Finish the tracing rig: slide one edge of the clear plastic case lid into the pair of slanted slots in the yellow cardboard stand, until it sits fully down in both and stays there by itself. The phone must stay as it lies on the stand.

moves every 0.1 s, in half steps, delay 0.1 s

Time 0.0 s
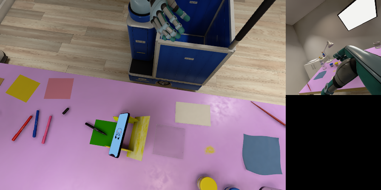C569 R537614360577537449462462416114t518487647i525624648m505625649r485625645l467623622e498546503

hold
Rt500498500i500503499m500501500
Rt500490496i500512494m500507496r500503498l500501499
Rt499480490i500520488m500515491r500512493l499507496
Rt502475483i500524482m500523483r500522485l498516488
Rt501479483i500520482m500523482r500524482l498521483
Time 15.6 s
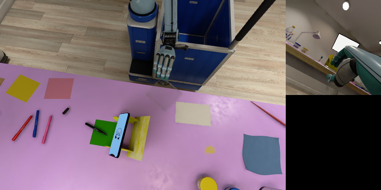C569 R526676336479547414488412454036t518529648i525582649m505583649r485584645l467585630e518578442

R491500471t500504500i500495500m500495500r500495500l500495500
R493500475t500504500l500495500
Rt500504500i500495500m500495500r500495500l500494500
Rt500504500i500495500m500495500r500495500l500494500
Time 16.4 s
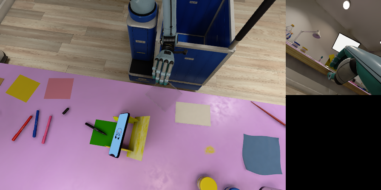C569 R525676330479547414488412454017t518537648i525571649m505572649r485573645l467573630e517579439

R500500500t500504500i500495500m500495500r500495500l500494500
Rt500504500i500494500m500495500r500495500l500494500
Rt500504500i500494500m500495500r500495500
Rt500501499i500498499m500499499r500494500l500497500
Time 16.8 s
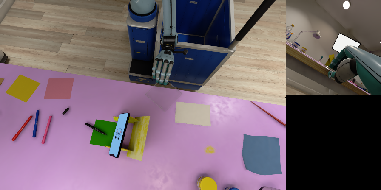C569 R525676330479547414488412454008t518540648i525566650m505567650r485566645l467565630e517579439

Rt501511496i500495497m500498498r500495500
Rt502520493i500491496m500496497
Rt503525491i499488495m500494497r500497498
Rt502522492r501495498
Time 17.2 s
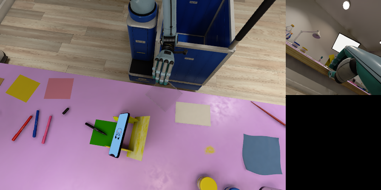C569 R525675330478547414488412455005t518543647i525565649m505566649r485563645l467563630e517579439

Ri499487495
Rm501493497
Rr501495498
hold
R500498500
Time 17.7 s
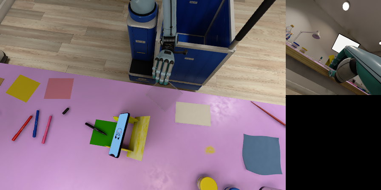C569 R525675330478546414489411456004t518544647i525565649m505566649r485563645l467563630e517579439

R500484498
R498466496
R499448494
R497432490t501517494
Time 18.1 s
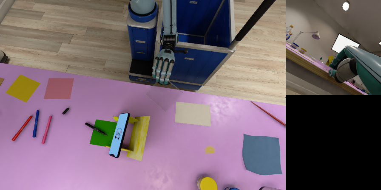C569 R525671330478546414489411455000t519548646i525565649m505564648r486561644l467563630e516576442

R497422488i499486494
R496414481i499484494r500498499l500499500
R494412479
R495416477
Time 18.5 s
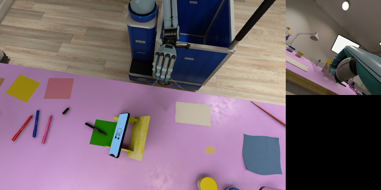C569 R524658327478547414488412455000t519549646i526563649m505563648r486559644l467563630e512568448

R494422479
R494438481
R496452485
R497468490
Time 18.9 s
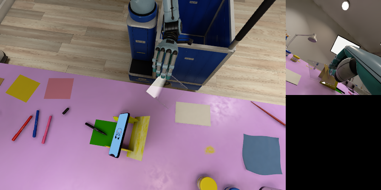C569 R523647324479547415488412454000t519549646i526562649m505563648r485559644l467562630e510564453

R499482494
hold
hold
hold
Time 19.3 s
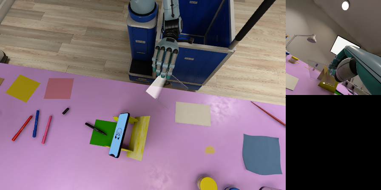C569 R523644323479547415488412454000t519549646i526562649m505563648r485559644l467562630e509563454

hold
R482496502498498504500
R459490503497494506500
R429482504497490510500
R405476503496488514500
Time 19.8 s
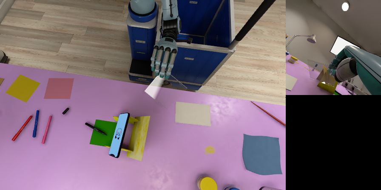C569 R519643323479546414491411455000t519549646i526562649m505563648r485559644l467562630e507562456

R385472504494484515500
R373472505494482517500
R367470502494480519500
R365472500494480519500
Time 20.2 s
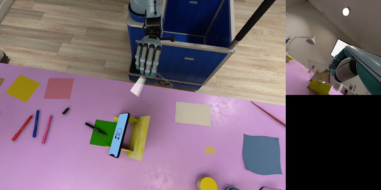C569 R501639323483541411503410458000t519549646i526562649m505563648r485559644l467562630e499561461

R364474496491480521500
R364474492491478523500i498486494m500496499r501497499l500499500
R363476486491476525500
R363476480491474525500
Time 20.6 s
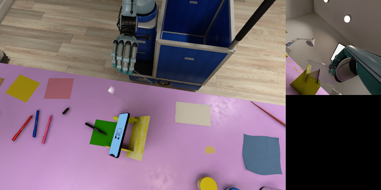C569 R479634322490536407519409463000t519549646i526562649m505563648r486559644l467562630e492561459

R366480472491472527500
R373482465491470529500
R385486454490468531500
R397488448490468533500
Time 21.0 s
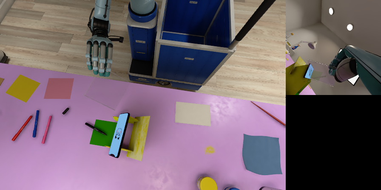C569 R458630317500530405538412472000t519549646i526562649m505562648r486559644l467561630e479565448

R415492439488468533500
R431494435488468533500
R448498431488468531500
R462500431488468531500
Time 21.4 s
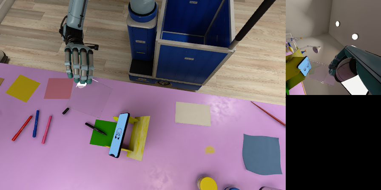C569 R445628307512525404558420487000t519549646i526562649m505562648r486559644l467561630e465572435

R478502429488470531500t500513496m500496498
R493506427491472529500
R507510426494480519500
R519512428
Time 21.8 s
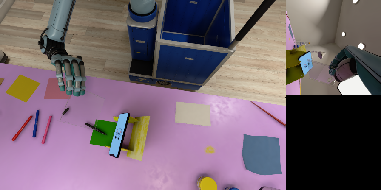C569 R442628296525523406572431502000t519548646i526562649m505562648r486559644l467561630e457580423

R527514439
R532516451
R530514467
R525514479
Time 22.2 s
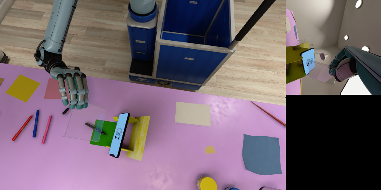C569 R447631286527523406574432505000t519548646i526562649m505562648r486559644l467561630e457584417

R518510488i497485493
R513510493
hold
Ri500486494
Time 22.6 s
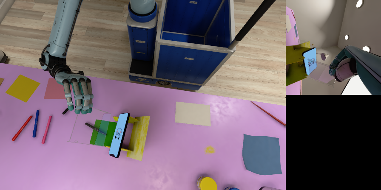C569 R449633284527523406574432505000t518548646i523562649m505562648r486558644l467561630e458585416

hold
Rt501515495i501485494m500495498l500499500
hold
hold
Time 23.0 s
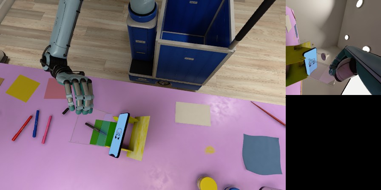C569 R450633284527522406574432505000t518548646i525562649m505562648r486558644l467561630e458585416

hold
R504504502497502508500
R507508505493504511500
R509510505493504511500
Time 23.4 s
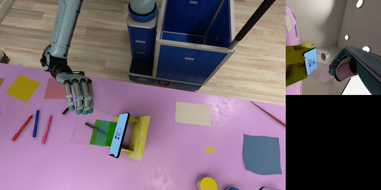C569 R450633284526522406575434505000t518548647i525562649m505562649r486558644l467560630e458585416

R508508503
R508508501i498484493
R508508499
R508510499
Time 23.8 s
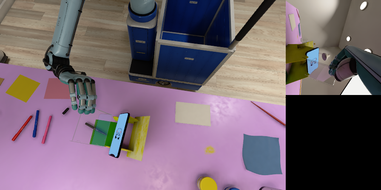C569 R451635284524521405577437506000t518548647i525562649m505562648r486558644l467560630e459585416

R508510499
R506512499
R506510499
R508512499
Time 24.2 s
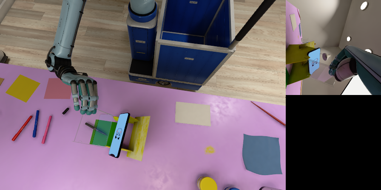C569 R452636284524521405577437506000t518548647i525562649m505562648r486558644l467560630e459585416

R510512499
R510512497
R510512497
R510512497
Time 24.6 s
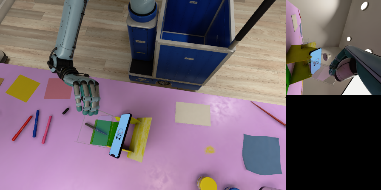C569 R453639284524521405577437506000t518548647i525561649m505562648r486558644l467560630e460586415

R508510499
R506506499
hold
R502502500
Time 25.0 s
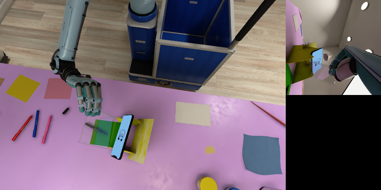C569 R455640283524521405577437506000t518548647i525561649m505561648r486558644l467560630e460587415

hold
hold
hold
R495492493506496499500
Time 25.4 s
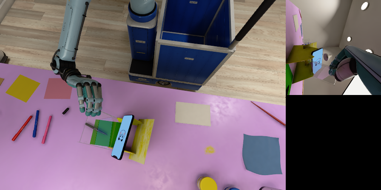C569 R455640283524521405577437506000t518548647i525561649m505561648r486558644l467560630e460587415

R488486486512492497500
R486480482519492496500i499485493r500499499
R490480483521496494500
R499480488521502494500
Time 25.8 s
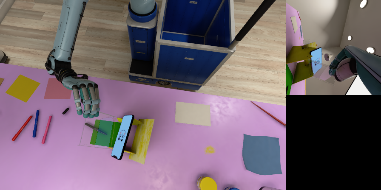C569 R453638281528528408576435503000t518548647i525561649m505561648r486558643l467560630e459586413

R505480493517506496500
R511484495514510498500
R512488499510512499500m501495497r499500500
R510494501506510501500
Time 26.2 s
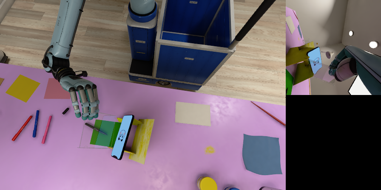C569 R454636280524535410575434494000t518548647i525561649m505562648r486558643l467560630e461582415

hold
hold
hold
hold
R504498500500502500500e505504507
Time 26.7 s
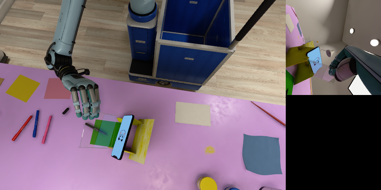C569 R455636280522537409575434491000t518548647i525561649m506562648r485559643l467560630e463581417

R506498501502504500500
R506498501502506500500
R506500501500506500500
hold
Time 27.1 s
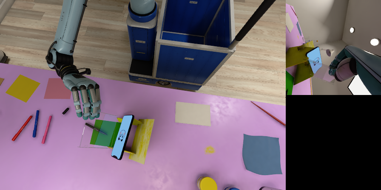C569 R455636280519537409574434489000t518548647i525561649m506562648r485559643l467560630e464580418

hold
R502500500500502500500
hold
hold
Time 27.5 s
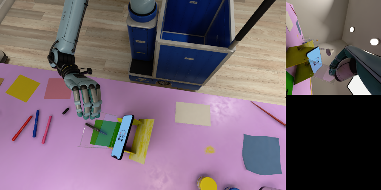C569 R456636280518537409574434488000t518548647i525561649m506562648r485559643l467560630e465580419

hold
R502500502498500500500
R504502504496502502500
R504504504494504501500
R505506505494504501500
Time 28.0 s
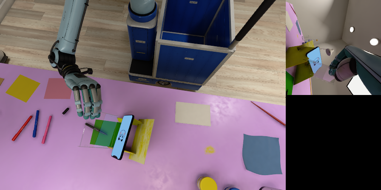C569 R456636281518536408574434488000t518548647i525561649m506562648r485559643l467560630e465580419

R505506507494502501500
R505506507494502501500
R507508507494504501500
R507508507494506503500
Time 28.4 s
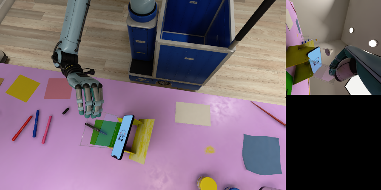C569 R457637282516533407574434490000t518548647i525561649m506562648r485559643l467560630e466580420

hold
R502502504496502502500
hold
hold
